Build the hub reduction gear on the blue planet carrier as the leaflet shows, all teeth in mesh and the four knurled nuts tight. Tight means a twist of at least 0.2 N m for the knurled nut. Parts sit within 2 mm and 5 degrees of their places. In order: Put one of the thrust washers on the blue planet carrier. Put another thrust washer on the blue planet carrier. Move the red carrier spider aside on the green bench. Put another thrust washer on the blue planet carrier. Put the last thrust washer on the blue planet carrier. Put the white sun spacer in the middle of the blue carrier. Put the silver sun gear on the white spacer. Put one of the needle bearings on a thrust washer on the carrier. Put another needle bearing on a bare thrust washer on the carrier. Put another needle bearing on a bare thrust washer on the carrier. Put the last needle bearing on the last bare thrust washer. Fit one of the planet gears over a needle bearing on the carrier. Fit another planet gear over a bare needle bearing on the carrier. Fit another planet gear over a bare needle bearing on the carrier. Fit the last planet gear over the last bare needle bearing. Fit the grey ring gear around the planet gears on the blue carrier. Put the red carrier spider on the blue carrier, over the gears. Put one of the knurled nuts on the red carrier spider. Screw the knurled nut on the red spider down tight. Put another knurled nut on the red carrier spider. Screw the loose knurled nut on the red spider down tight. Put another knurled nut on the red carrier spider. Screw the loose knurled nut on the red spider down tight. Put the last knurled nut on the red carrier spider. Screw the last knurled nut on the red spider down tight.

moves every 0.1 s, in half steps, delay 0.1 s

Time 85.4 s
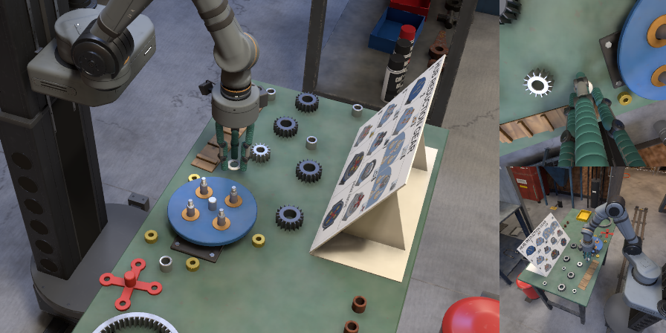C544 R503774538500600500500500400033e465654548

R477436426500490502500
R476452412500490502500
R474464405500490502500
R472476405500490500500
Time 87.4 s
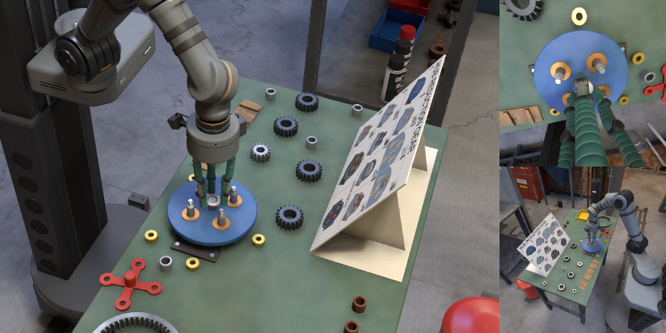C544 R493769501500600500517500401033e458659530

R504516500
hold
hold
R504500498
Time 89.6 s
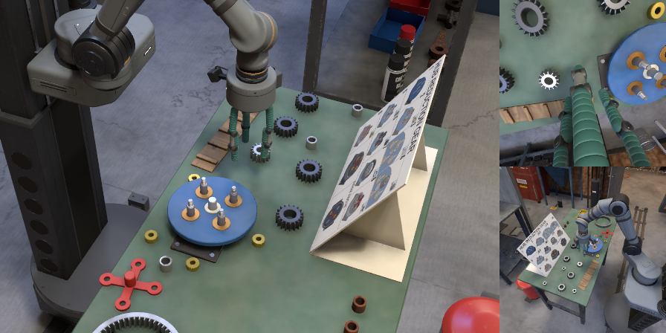C544 R512764537500600500517500401057e467655550

R531522565
R519516542
hold
hold
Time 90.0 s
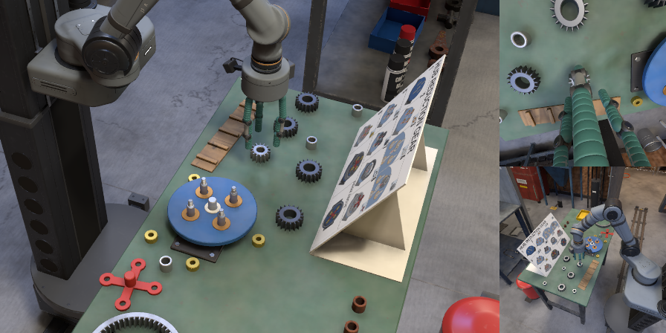C544 R519769551500600500517500401057e475656556

hold
hold
R500512502
R498526504498500500500
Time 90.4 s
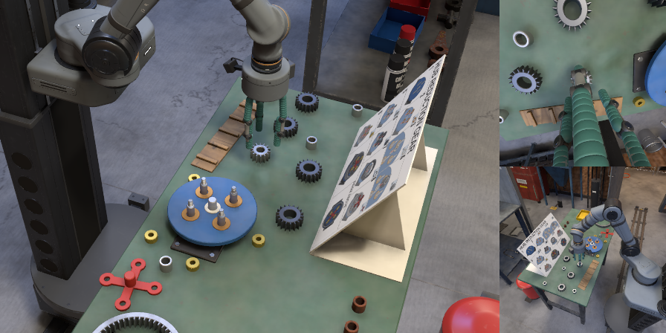C544 R519769551500600500517500401057e475656556

R498538504
R500540502
R500536500
R500526500
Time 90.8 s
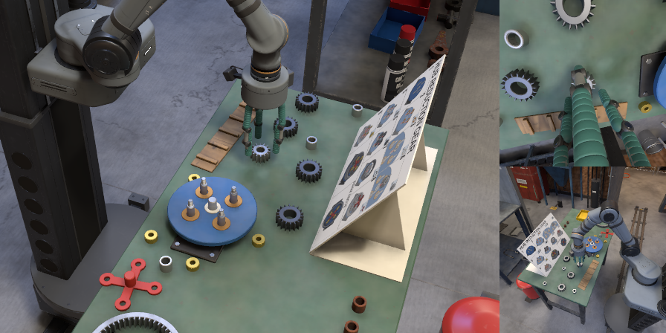C544 R519776552500600500517500401057e479659556

R500514502
hold
R500500500
hold
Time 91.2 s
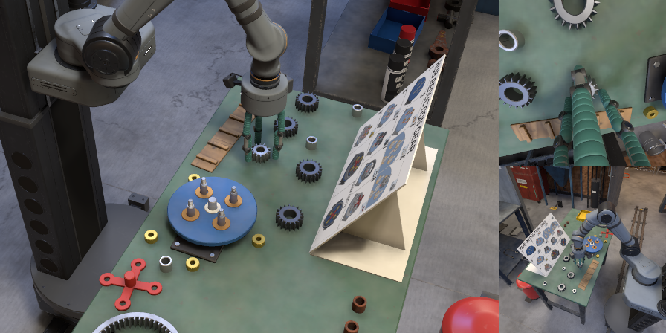C544 R519780552500600500517500401057e482661556

R500500498500500500479
hold
hold
hold
hold
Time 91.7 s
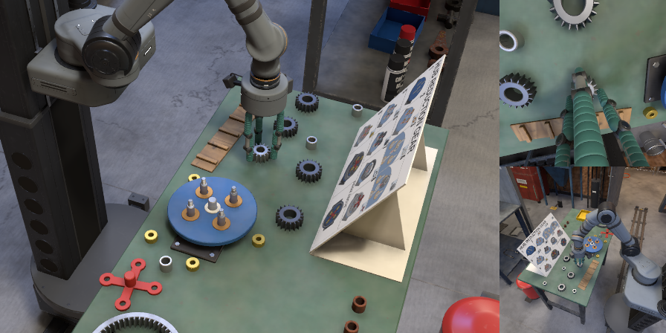C544 R519780552500600500517500401046e482661556

hold
hold
hold
R500486500
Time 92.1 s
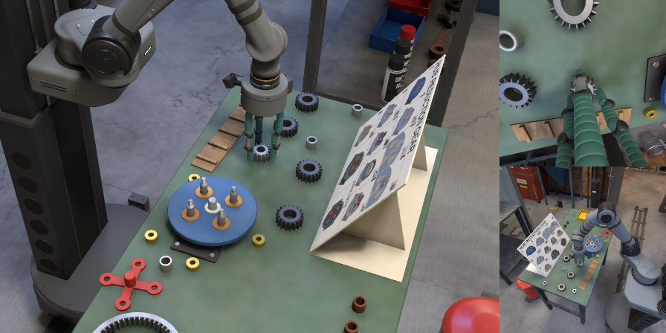C544 R519780552500600500517500401044e482661556

R500464500
R492444486
R479432460
R465436435
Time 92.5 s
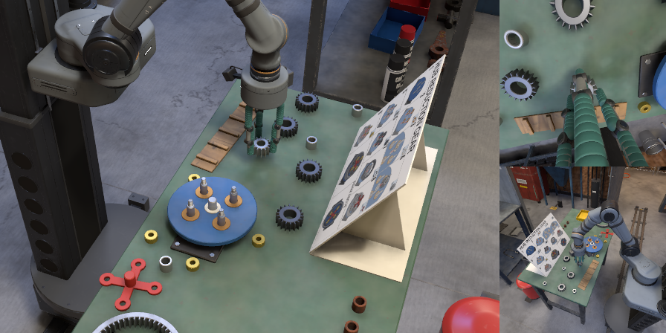C544 R518773551500600499517499401044e477657556

R458448421
R454460415
R452468413
R452474409
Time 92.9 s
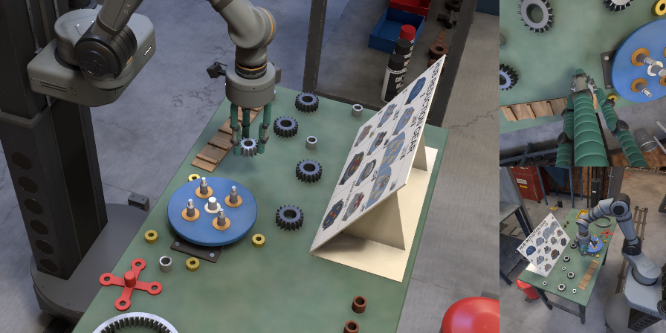C544 R510762535500600500517500401044e464653549

R454476405500500500500
R454484405
R452494403
R458510417
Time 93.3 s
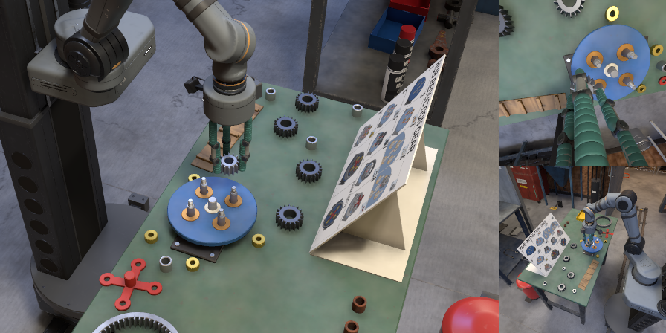C544 R498757512500600501517501401044e455654538

R471528445
R485530470
hold
hold
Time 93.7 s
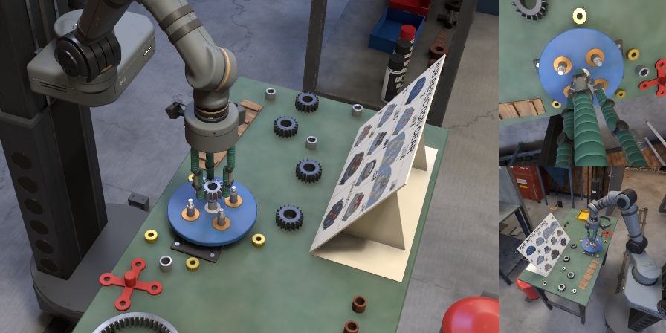C544 R493761501500600501517501401044e455656533

R500498502
hold
R500506500
R502514502
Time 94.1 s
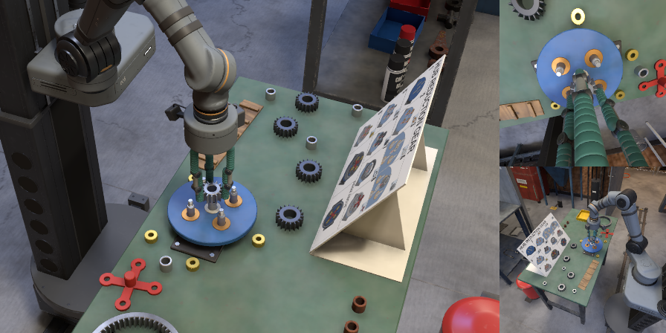C544 R493761501500600500517500401044e455656533

R502522502
R502526502
R500526500
R500522500
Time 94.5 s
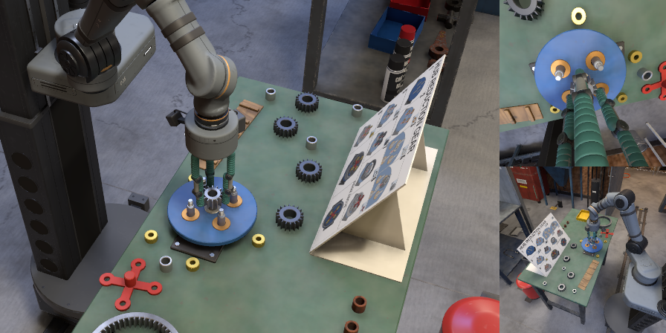C544 R493766501500600500517500401044e456657532

R500514500
hold
hold
hold
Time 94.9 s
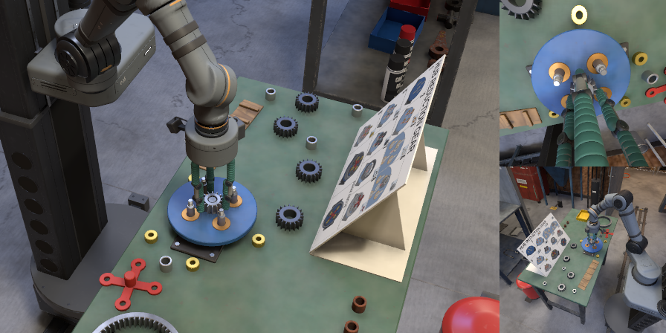C544 R493769501500600500517500401044e458658530

R500500500500500500515
R500500500500500500505
hold
hold
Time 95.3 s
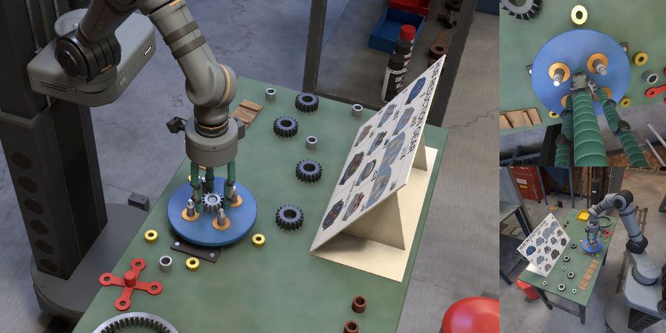C544 R493769501500600500517500401049e458658530

R500490502
R502470502
R496450492
R484436476
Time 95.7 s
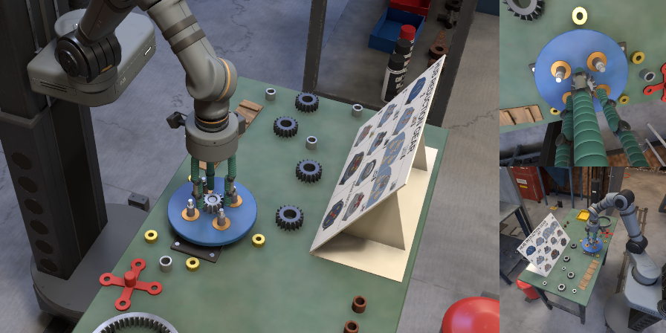C544 R493765501500600500517500401049e457657532

R469448455500500500489
R453480435
R445512425e475518452
R445530423e477526444
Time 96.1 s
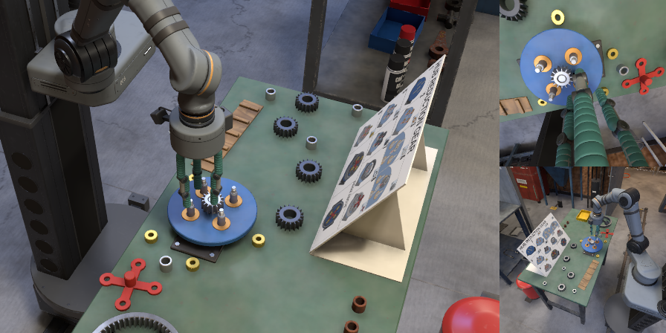C544 R484758488500600500517500401039e449657527

R449536423
R453540425
R459540435
R469536453
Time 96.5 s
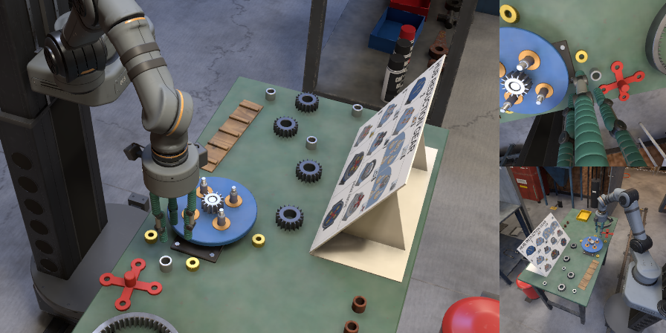C544 R475765474500600501517501401038e446662518

R481526474
R492512490
hold
hold
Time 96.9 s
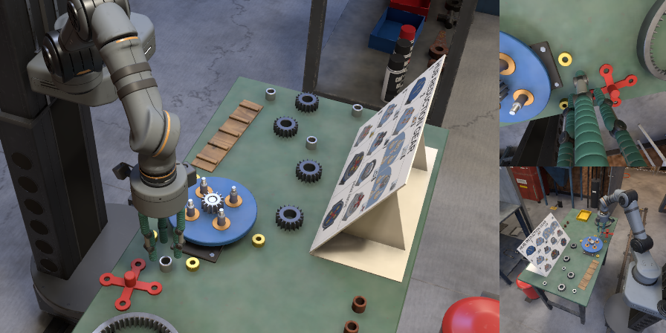C544 R472770469501600500517500401038e445666512

R500510502
R498524502500500502500
R500536502
R500542502
